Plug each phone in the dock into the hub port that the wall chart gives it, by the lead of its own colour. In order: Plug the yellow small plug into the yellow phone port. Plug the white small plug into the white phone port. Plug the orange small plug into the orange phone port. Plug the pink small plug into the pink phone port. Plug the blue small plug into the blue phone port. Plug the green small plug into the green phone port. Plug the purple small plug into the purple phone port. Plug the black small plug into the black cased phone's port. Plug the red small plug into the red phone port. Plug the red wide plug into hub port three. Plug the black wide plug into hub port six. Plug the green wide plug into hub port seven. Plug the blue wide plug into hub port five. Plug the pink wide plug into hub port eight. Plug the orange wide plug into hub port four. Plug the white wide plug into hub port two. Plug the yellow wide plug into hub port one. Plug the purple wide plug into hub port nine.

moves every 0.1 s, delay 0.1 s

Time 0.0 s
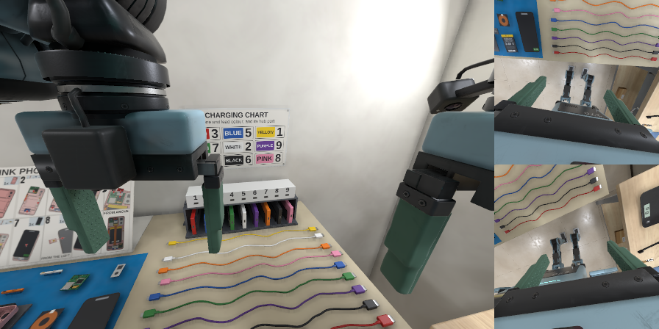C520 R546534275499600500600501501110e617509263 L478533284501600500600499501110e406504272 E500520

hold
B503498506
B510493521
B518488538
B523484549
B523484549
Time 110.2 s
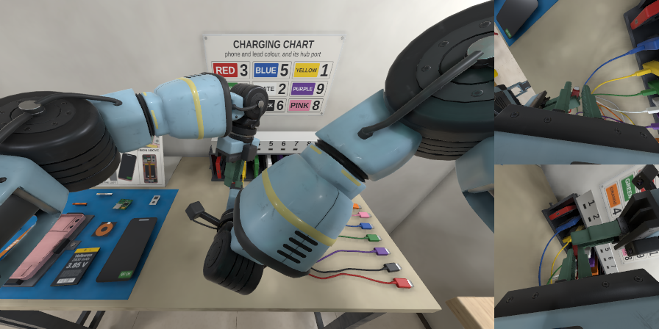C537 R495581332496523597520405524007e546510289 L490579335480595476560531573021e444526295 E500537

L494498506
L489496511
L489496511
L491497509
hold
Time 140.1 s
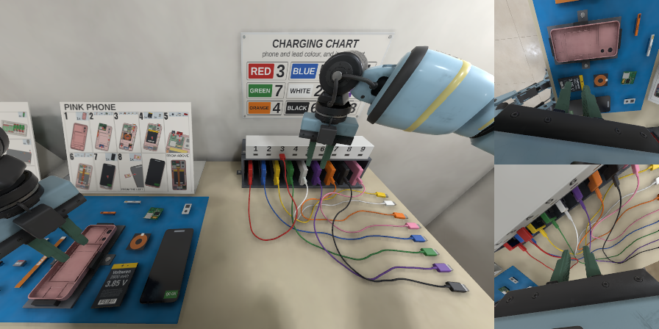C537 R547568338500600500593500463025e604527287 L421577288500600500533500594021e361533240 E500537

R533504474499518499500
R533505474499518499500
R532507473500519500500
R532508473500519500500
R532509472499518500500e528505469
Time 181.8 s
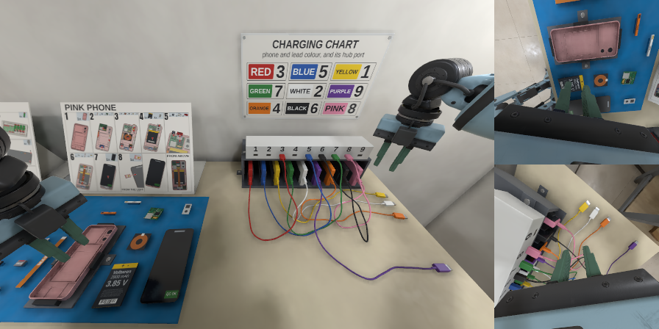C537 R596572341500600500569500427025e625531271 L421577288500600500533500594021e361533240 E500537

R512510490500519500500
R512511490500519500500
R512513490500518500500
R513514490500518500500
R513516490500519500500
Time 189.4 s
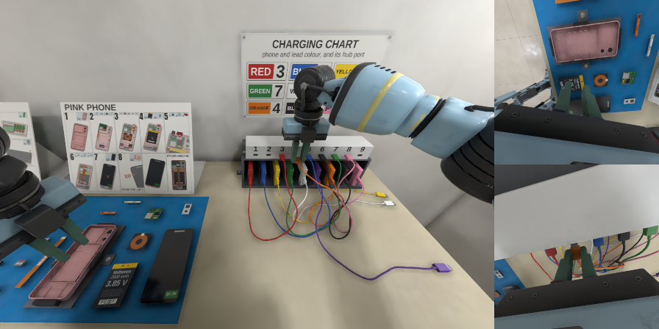C537 R538575355500600500600500501016e587531295 L421577288500600500533500594021e361533240 E500537

R500500510
R500500509
R500501510
R500501512
hold
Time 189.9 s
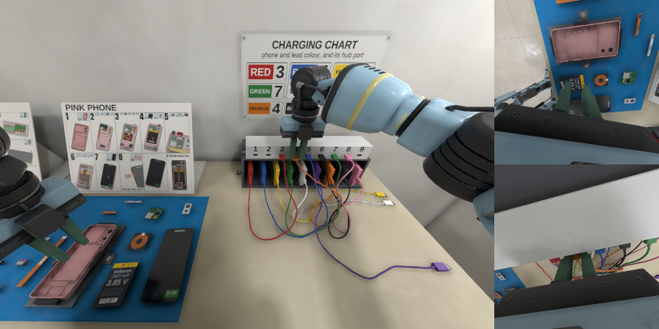C537 R538575359500600499600500501016e581532297 L421577288500600500533500594021e361533241 E500537

hold
R500501505
R500501503
R500501502
hold
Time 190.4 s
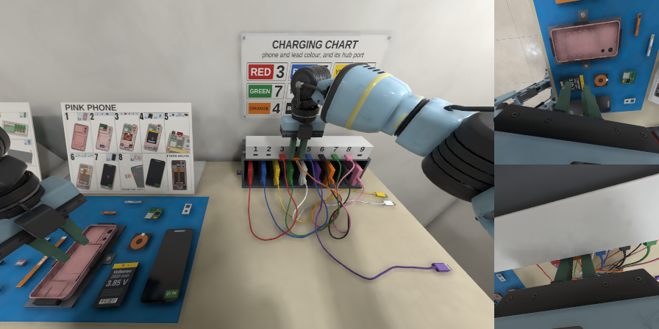C537 R538575359500600500600500501016e581532297 L421577288500600500533500594021e361533241 E500537

hold
R500501503500500500510
R500501502500500500509
R500500501
hold
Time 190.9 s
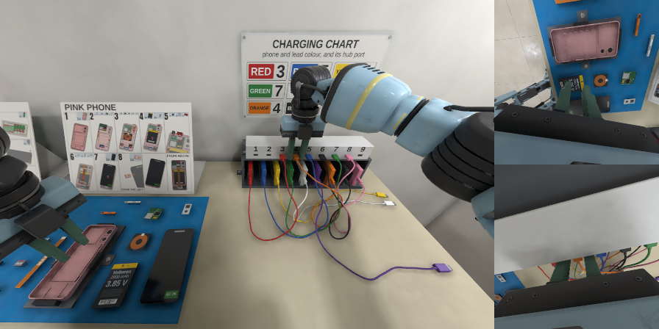C537 R538576359500600500600500501025e581532296 L421577288500600500533500594021e361533240 E500537

R500497499
R501487492
R504477485500502500500e515485493
R516478481500509500500e527484488
R528486480500515500500e535491487
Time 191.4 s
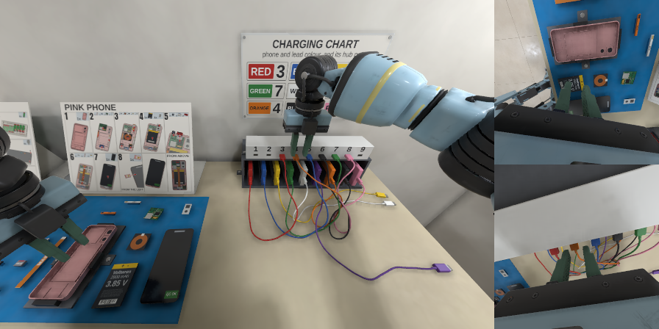C537 R539569355500600500600500498025e584528295 L421577288500600500533500594021e361533240 E500537

R535494483500518500500
R536499486500519500500
R536501487499519500500
R536500487499519500500
R536500486500519500500
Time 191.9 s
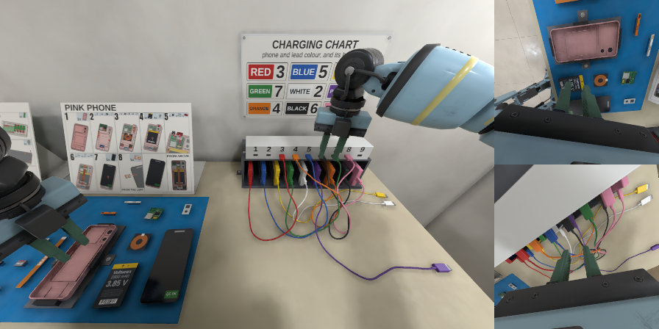C537 R558567347500600500593500464025e603527287 L421578288500600500533500594021e361533240 E500537

R537501486500518500500
R537501487500518500500
R536501487500519499500
R535502488500519499500e522500480
R534504489499519500500
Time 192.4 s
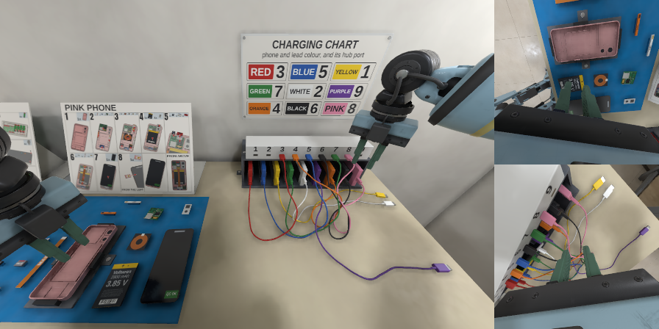C537 R581568339500600501572500431025e621528275 L421577288500600500533500594021e361533240 E500537

R533507491499519500500
R531511493500518500500
R529515495500518500500
R528518498500519499500
R526523501500519499500
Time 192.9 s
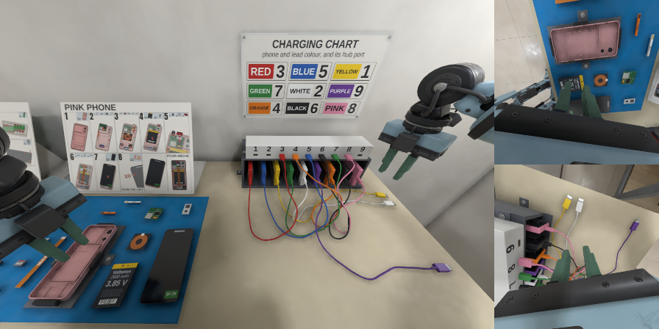C537 R596573336500600500546500411025e628531268 L421577288500600500533500594021e361533240 E500537

R524527503500519500500
R524530504500519500500
R523532505500519500500
R521534505500517499500e504509498
R517534505500515499500e501508499
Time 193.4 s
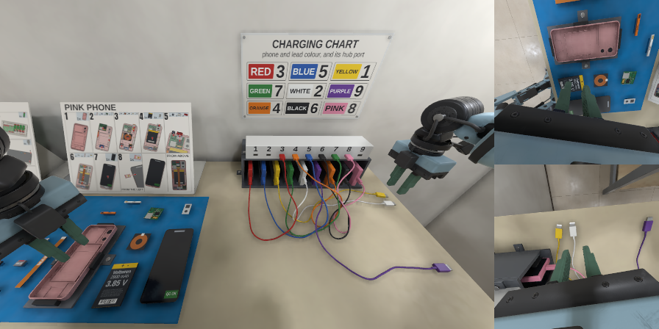C537 R610591338500600500509500400025e632538265 L421577288500600500533500594021e361533240 E500537

R510528503501509500500
R503520501
R500511500
hold
hold
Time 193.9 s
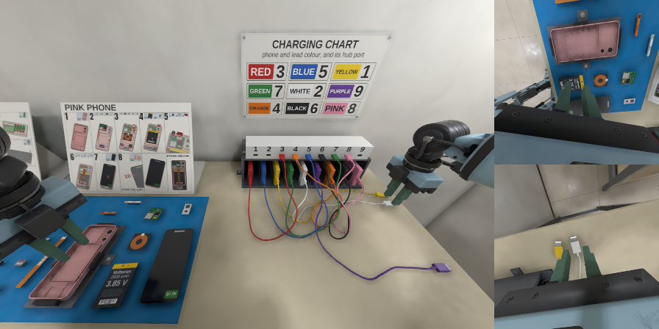C537 R613601339500600500501500400025e633542264 L421577288500600500533500594021e361533240 E500537

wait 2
R500508501
R500515501
R500516500
R500512500
R500506500
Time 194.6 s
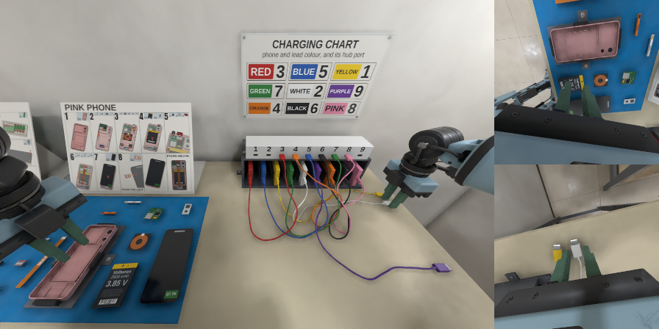C537 R613605339500600500501500400025e632543265 L421577288500600500533500594021e361533240 E500537

R500502500
hold
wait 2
R500502500499500500475
hold
hold
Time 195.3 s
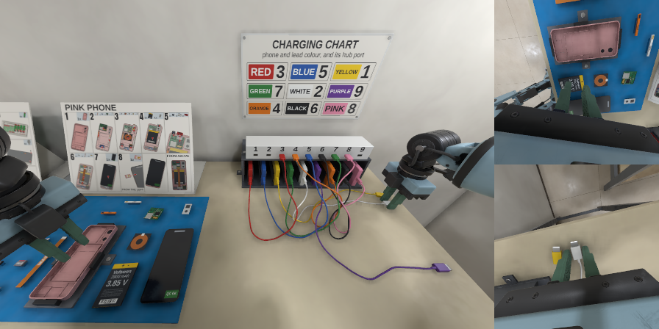C537 R613607340500600500501500400017e632544265 L421577288500600500533500594021e361533241 E500537

hold
R500494499
R500480498
R497466496500495500500
R493460491500488500500
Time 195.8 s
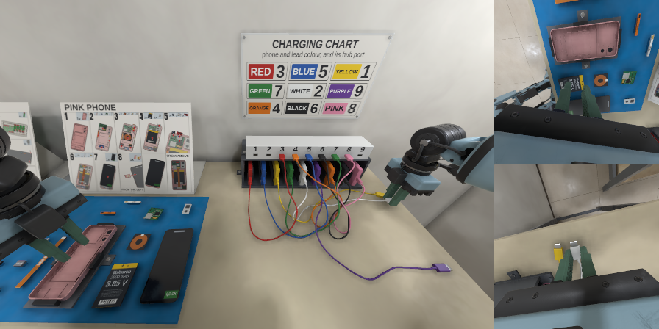C537 R613601339500600500502500400016e632543265 L421577288500600500533500594021e361533240 E500537

R491460488500484500500
R490464487500482500500
R489467486499482500500e502485493
R489467486499482501500e502485493
R489467487500482501500e502490494
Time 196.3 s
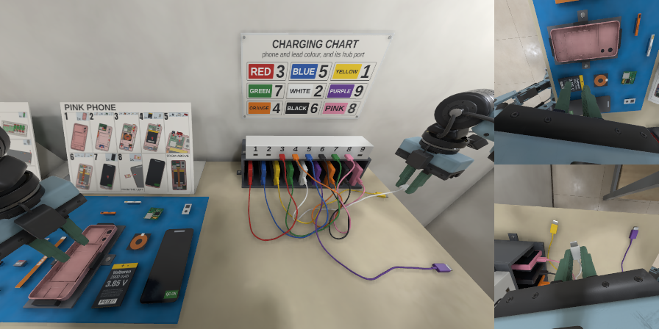C537 R607580332500600500533500405016e634536261 L421577288500600500533500594021e361533240 E500537

R487470488500482500500
R482475492499481500500
R475480497499481500500
R467487504500482500500
R458495511500482500500
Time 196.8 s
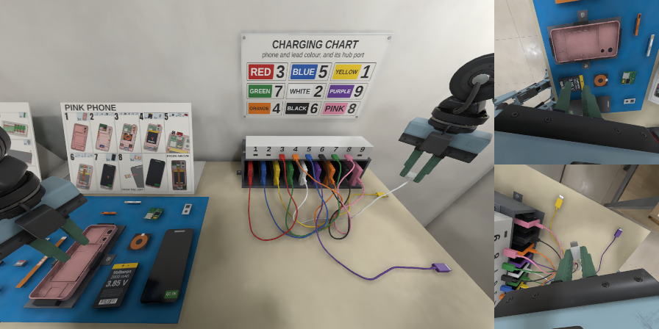C537 R597567328500600500564500423016e633531261 L421577288500600500533500594021e361533240 E500537

R452501515500482500500
R450503517500482501500e474494528
R450504518500482501500e471494528
R450503518500482500500e468496528
R450504518500482500500e465498528
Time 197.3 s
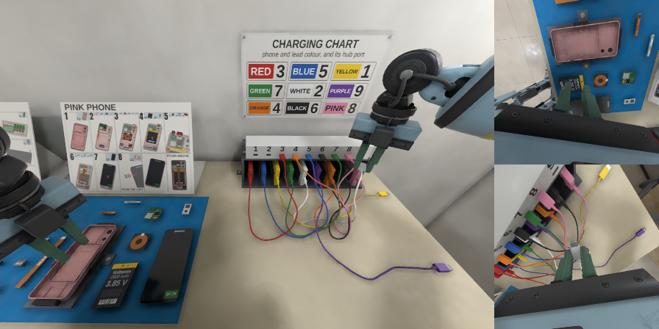C537 R571567336500600500586500449016e620527275 L421577288500600500533500594021e361533241 E500537

R450504518500482501500e463498526
R450504517500482501500e461498524
R450503517501482500500
R451503517501483500500
R453504516500483500500
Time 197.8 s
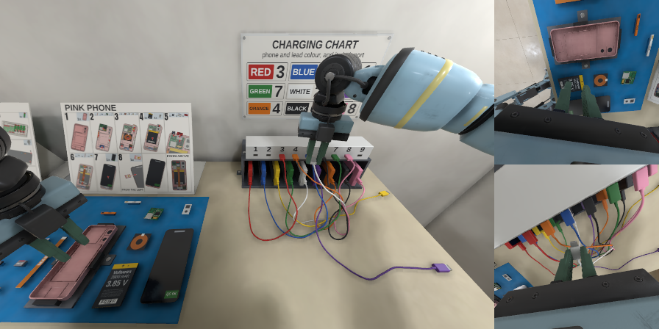C537 R540569346500600500599500485016e594527292 L421578288500600500533500594021e361533241 E500537

R462503513500486501500
R474501509500491501500
R486500505501495500500
hold
R499500500
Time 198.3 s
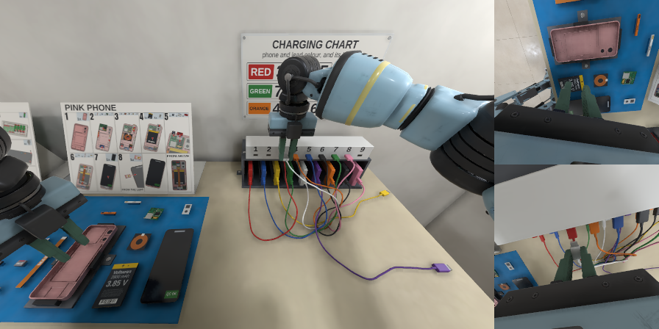C537 R527570350500600500600500501016e581527296 L421578288500600500533500594021e361533241 E500537

hold
hold
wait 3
R491503501
R481506503
R478509505
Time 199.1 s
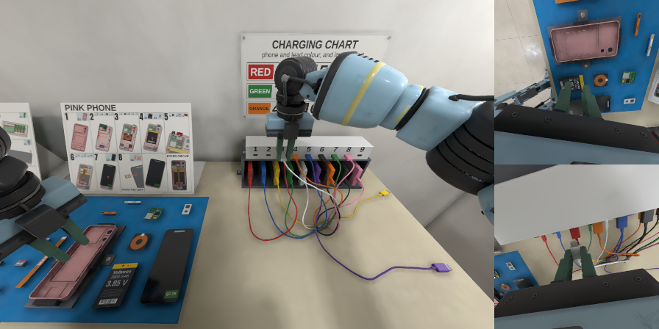C537 R525571351500600500600500501016e579528296 L421577288500600500533500594021e361533241 E500537

R480511507
R487510508
R493507509
R497503509500500501500
R498501509
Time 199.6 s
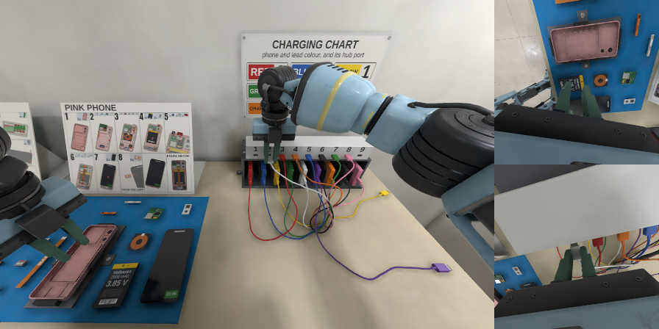C537 R517576355500600500600500501016e569530298 L421578288500600500533500594021e361533240 E500537

R500500509
R500501509
R500500510
R500501511
R500501509
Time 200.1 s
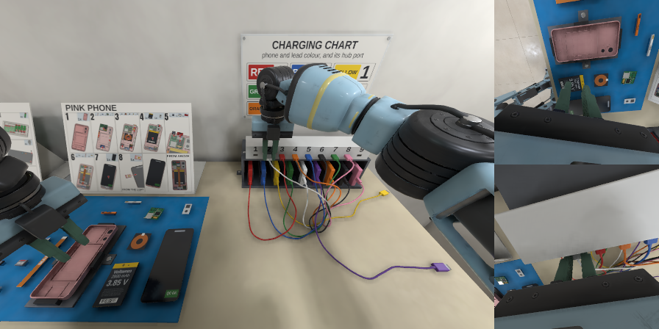C537 R517576359500600499600500501016e563531298 L421577288500600500533500594021e361533241 E500537

hold
R500501505
R501501502
hold
hold
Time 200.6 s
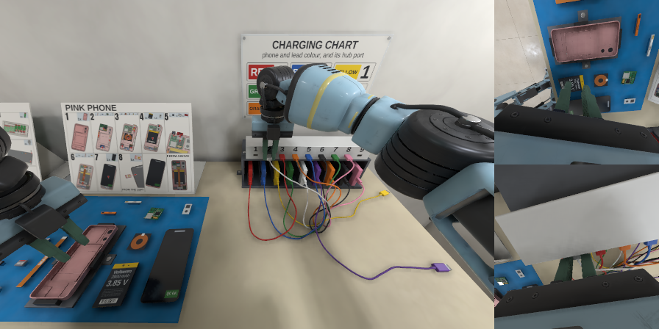C537 R517576359500600500600500501016e563531298 L421578288500600500533500594021e361533241 E500537

hold
R500501502500500500510
R500501502500500500509
hold
hold
hold
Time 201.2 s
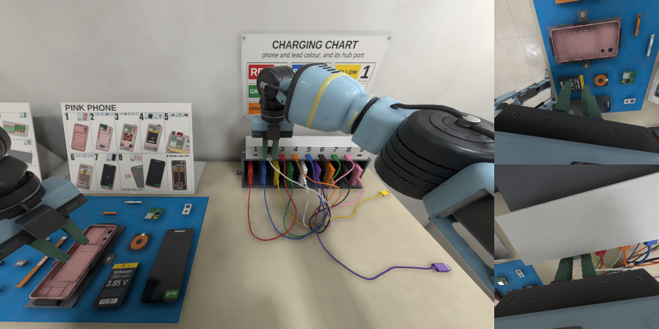C537 R517576359500600499600500501016e563531298 L421577288500600500533500594021e361533241 E500537

hold
R500500501
hold
R501493496
R501482489
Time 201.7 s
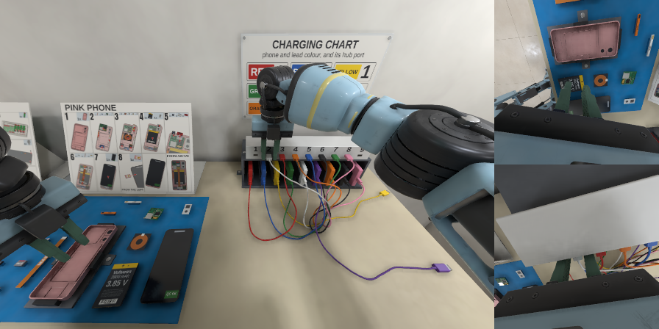C537 R517575359500600500600500501025e563531298 L421578288500600500533500594021e361533240 E500537

R509477484500504500500
R523481482500511500500
R535489484500516500500
R539496486500518500500e544495491
R540500488500519499500e541497489
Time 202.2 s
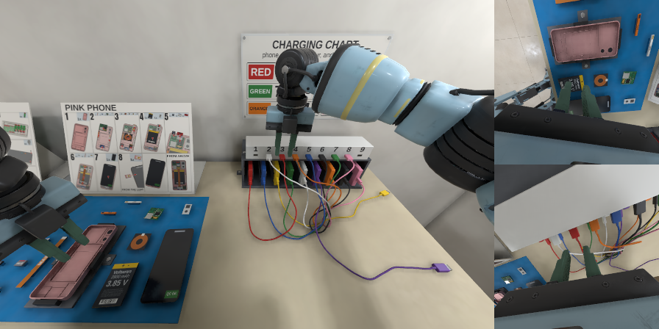C537 R528567351500600500599500483025e578526296 L421577288500600500533500594021e361533240 E500537

R539500489500518499500e538499488
R539500489500518500500e536499487
R539500489499518500500e534499485
R540501489499518500500
R539500489500518500500
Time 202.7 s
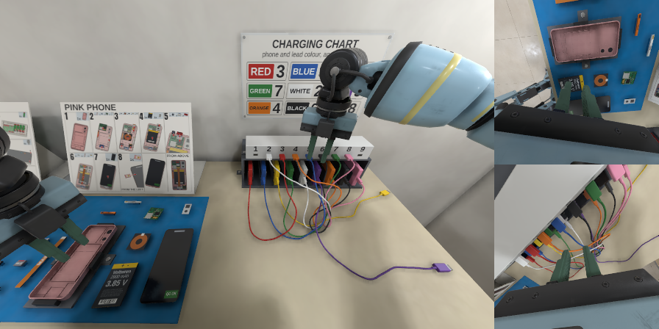C537 R550567345500600500587500450025e599525289 L421577288500600500533500594021e361533240 E500537

R539501489500518500500
R539500488500518500500
R539501489500519499500
R538501490499519499500
R537503491499518500500
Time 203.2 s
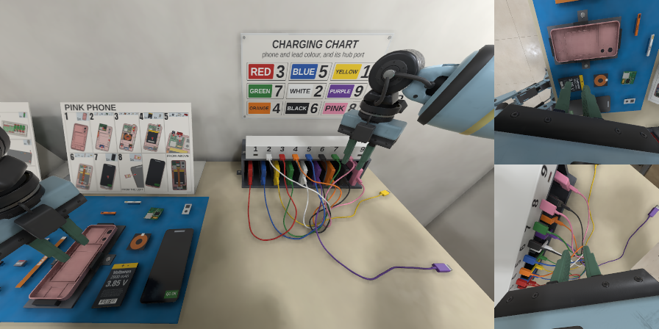C537 R572567339500600500564500423025e616527279 L421577288500600500533500594021e361533240 E500537

R536506492500518500500e520503482
R535510495500518500500e518503482
R532513498500518500500
R530517500500518499500
R528520502500518499500
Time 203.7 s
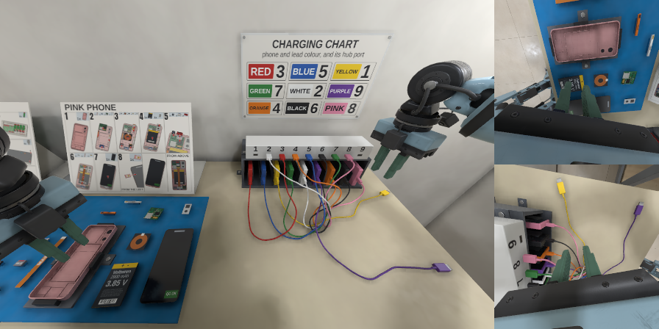C537 R591572336500600500534500406025e626529270 L421577288500600500533500594021e361533240 E500537

R527522504500518500500
R526525506500518500500
R525527507500518499500
R524527507500518499500
R522528508500517500500
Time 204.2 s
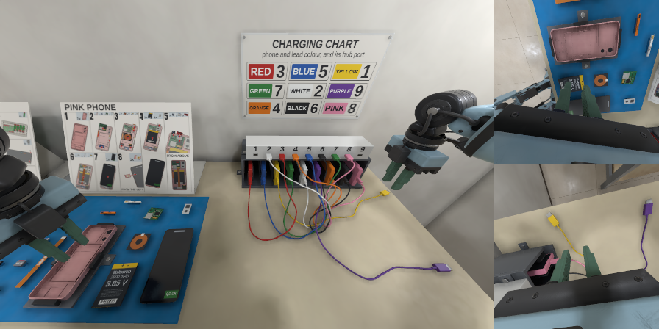C537 R605585339500600500499500400025e630535267 L421577288500600500533500594021e361533240 E500537

R521531509500516500500
R515528509501511500500
R506522508
R501513506500501500500
hold
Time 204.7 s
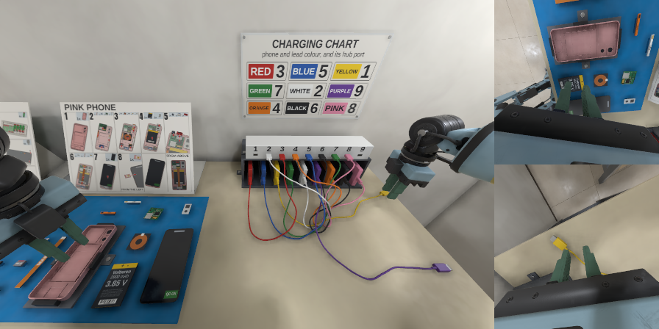C537 R613600344500600500479500402025e629542269 L421577288500600500533500594021e361533240 E500537

hold
R499500500
hold
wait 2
R501500501500495500500
R503501503500490500500
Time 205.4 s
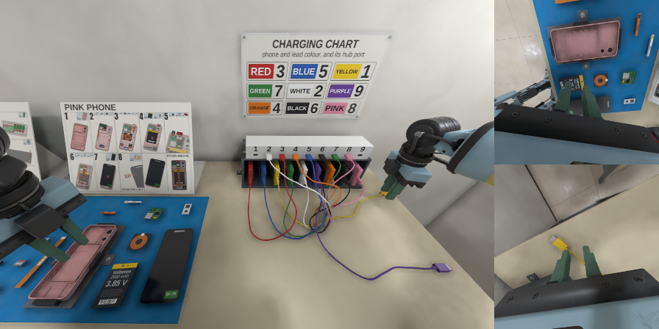C537 R613600344500600500479500402025e629542269 L421577288500600500533500594021e361533240 E500537

R504502505500486500500e497499503
R504503506500483500500e496497504
R505503507500482500500
R505503507500482500500
R505503506500482500500
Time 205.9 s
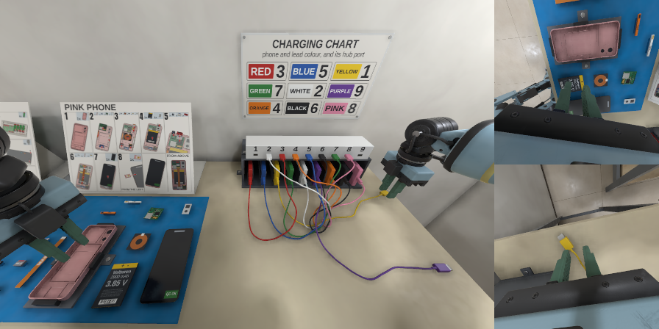C537 R615601347500600500510500400025e627542272 L421577288500600500533500594021e361533240 E500537

R505503506500483500500
R504504505500486500500
R503507504500489500500
R502510502500494500500
R500511501
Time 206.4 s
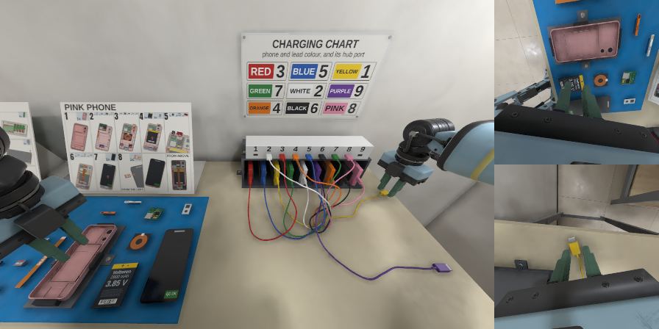C537 R617604350500600500535500406025e625543274 L421577288500600500533500594021e361533240 E500537

R500507500
R500503500500500500500
hold
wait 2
R500502500500500500475
hold
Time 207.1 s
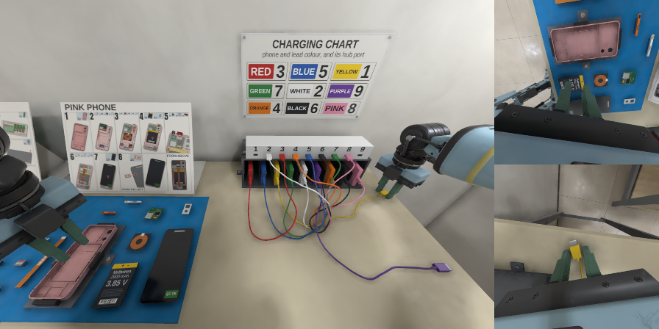C537 R617606351500600500536500407025e625544274 L421577288500600500533500594021e361533241 E500537

hold
hold
R501494498
R500480496
R497466491500496500500
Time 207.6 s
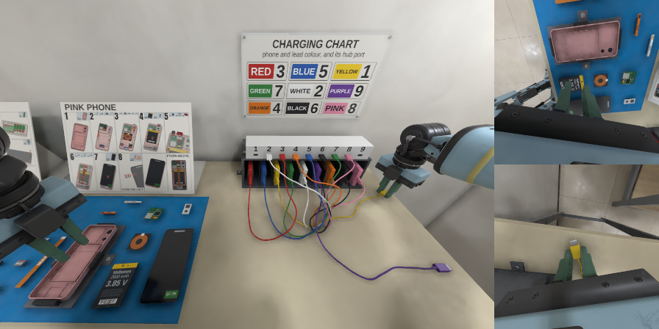C537 R617606350500600500537500407016e625544274 L421577288500600500533500594021e361533240 E500537

R491458482500490500500
R488456475500486501500
R486457471499484501500
R485458470499483500500
R484458470499482500500e509485483
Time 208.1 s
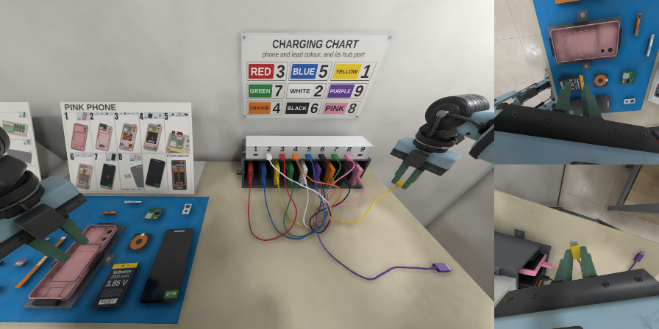C537 R612584340500600501554501416016e632536265 L421577288500600500533500594021e361533240 E500537

R478462474499482501500e505485488
R469469481499481501500
R460480493499482500500
R453492505500485500500
R448499512500487500500
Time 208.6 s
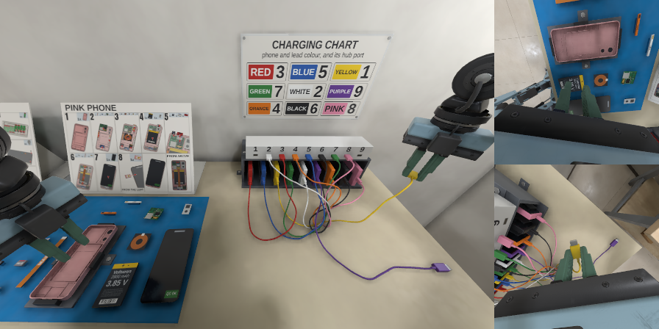C537 R598567328500600500579500438016e633530262 L421577288500600500533500594021e361533241 E500537

R448502515500488500500e474493529
R448503515500488501500e472492528
R449503515500488501500
R449503515500488500500
R449504515500488500500
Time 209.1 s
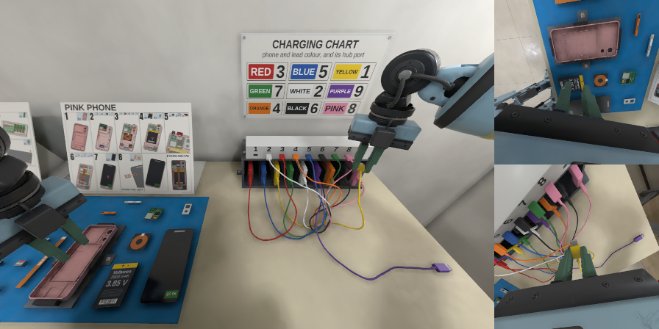C537 R569567335500600500591500459016e618526277 L421577288500600500533500594021e361533241 E500537

R449503515501488501500
R449502515501488501500
R449503515500488500500e457496520
R449503514500488500500
R450503514500488500500
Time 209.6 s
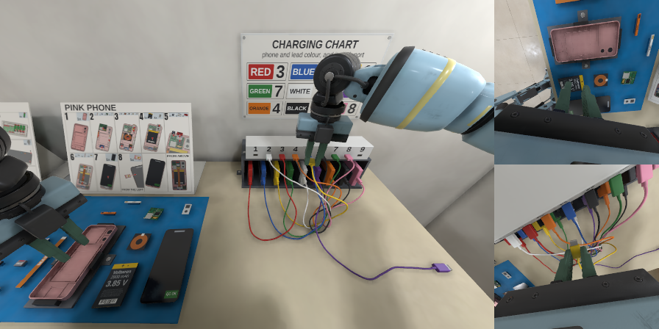C537 R538569344500600499599500483016e591525292 L421577288500600500533500594021e361533240 E500537

R453503514500489501500
R461502511501491501500
R473502507501494500500
R485501504500496500500
R495500502
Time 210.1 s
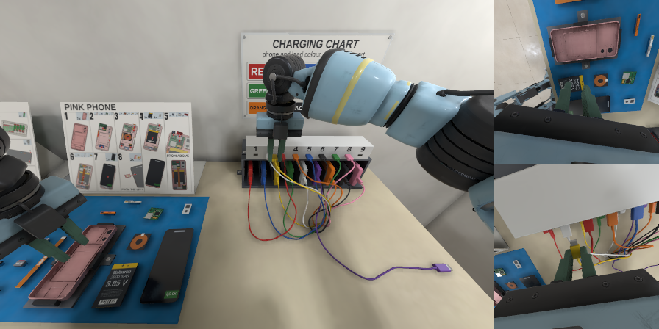C537 R518570349500600500600500499016e574526296 L421577288500600500533500594021e361533240 E500537

hold
hold
R500500500
hold
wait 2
R490502501
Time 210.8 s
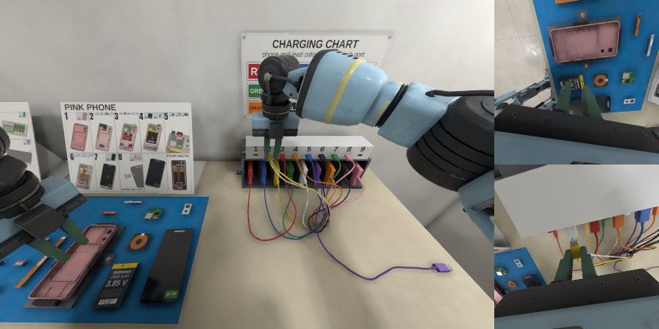C537 R517570350500600500600500501016e572526296 L421577288500600500533500594021e361533240 E500537

R481505503
R478509505
R480511507
R487510508
R493507509
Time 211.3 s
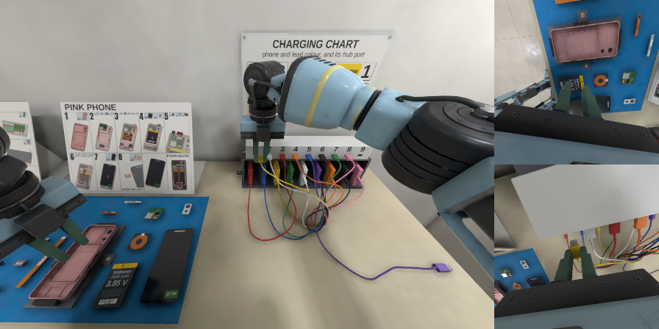C537 R509573351500600499600500501016e562528297 L421577288500600500533500594021e361533240 E500537

R497504510
R498502510
R500501509
R500500509
R500501511
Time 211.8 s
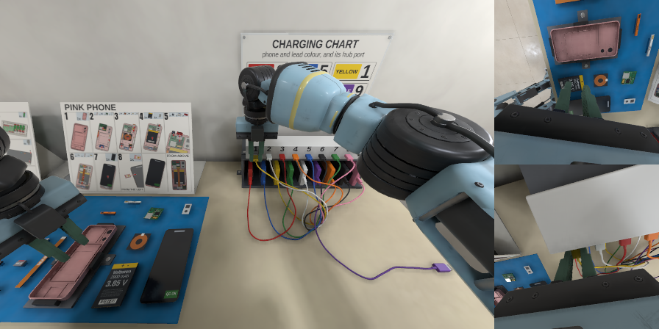C537 R506575356500600499600500501016e554530297 L421577288500600500533500594021e361533241 E500537

R500501512
R500501511
R500501507
R500501505
R500501503
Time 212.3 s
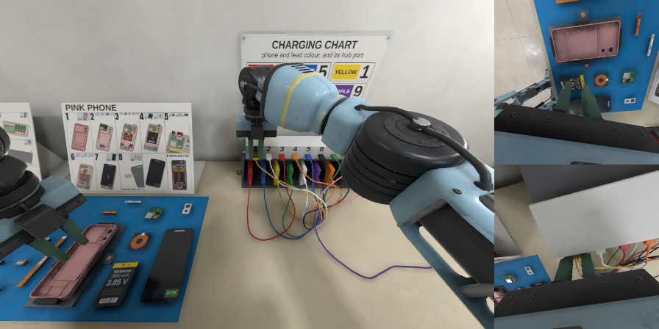C537 R506575359501600498600499501016e548531297 L421577288500600500533500594021e361533241 E500537

R500501502
hold
hold
R500501503501500500510
R500501502501500500509
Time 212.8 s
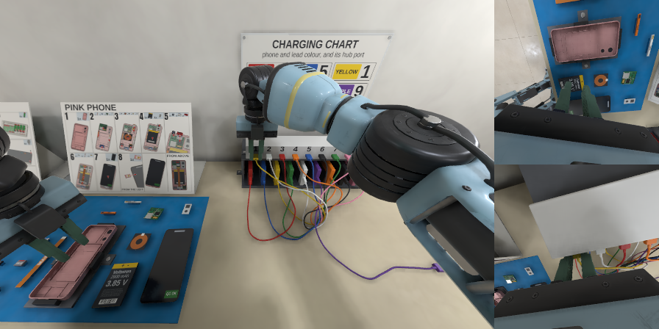C537 R506575358500600499600500501016e551531297 L421577288500600500533500594021e361533241 E500537

hold
hold
R500497499
R501486492500501500500
R504477484500502500500
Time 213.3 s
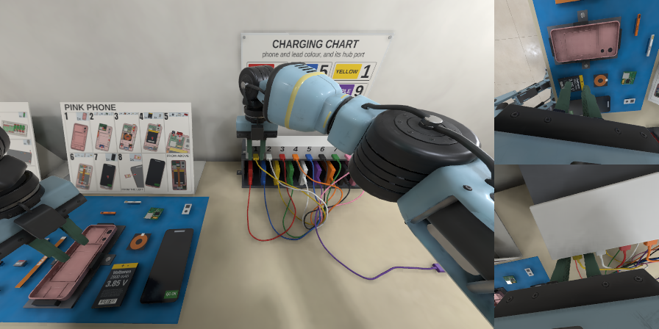C537 R506575358500600500600500501025e551531297 L421577288500600500533500594021e361533240 E500537

R516480479500507500500
R529488476500512500500
R539495476500516500500
R543500476500518500500e558495491
R545503475499519500500e556497487
